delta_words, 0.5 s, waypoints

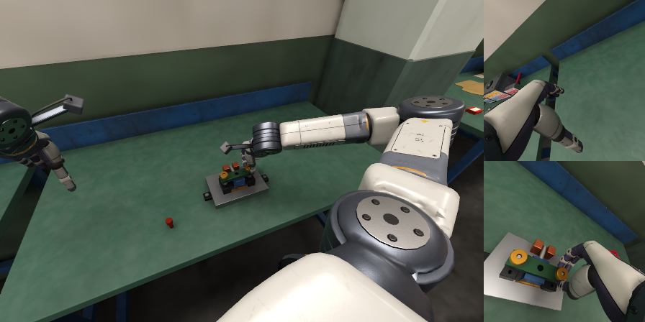R 25 490 493, 0 100 0, -21 0 98, 18, tips 9 30 123, 24 63 125, 6 63 124, -10 41 57, -22 41 52. L -412 333 318, 0 100 0, 72 0 -69, 96, tips 15 12 123, 21 -106 124, 4 -106 125, -13 -107 122, -28 -104 102. Base. Head -46 43. Camera 586, 0 68 73, 100 0 0

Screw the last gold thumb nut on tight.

R away 1 cw 1 close 14t515528490i497488496m499488495r499501499l500501499 L right 0 B500500500 E503496
